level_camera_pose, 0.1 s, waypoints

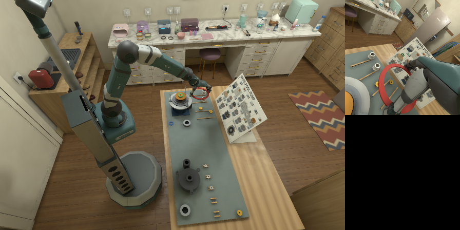R 183 818 846, 2 100 1, 93 -2 35, 96, tips 17 -20 119, 21 113 121, 4 113 122. Base. Camera 1921, 0 78 63, 100 0 0
R546705462502600501593498535096t500500500i500500500m500500500 B500500500

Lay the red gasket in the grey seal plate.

R534703465502600501593498536096t498506502i500492503m500495501 B500500499
